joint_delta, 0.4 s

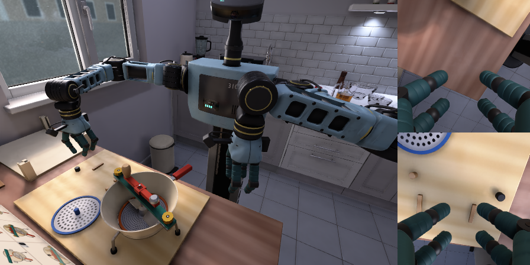R joints 101 83 -102 106 -88 89 -77, 423 -417 1001, 0 1 -100, 16 -99 -1, 29, tips 19 -22 131, 19 22 131, -19 22 131, -19 -23 131. L joints 93 48 -76 116 -80 104 -84, 402 153 1095, 0 0 -100, -90 -44 0, 34, tips 19 25 131, 19 -25 131, -19 -25 131, -19 25 131. Torso joints 732. Base. Camera 751 203 1422, -78 -36 -51, -44 90 4

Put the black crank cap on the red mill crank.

R414546456405468377521499t500500500i500500500m500500499r500501500 L500500500499500500500501t501500501i500500500m500500500r500500500 B500500500
